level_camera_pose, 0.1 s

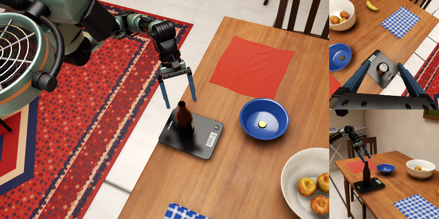R -84 966 604, 12 84 -53, -98 0 -22, 80. Camera 1957, -12 85 51, 99 14 0
R479741401512584447402500478080

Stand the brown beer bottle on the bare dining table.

R479743401512584447402500478080
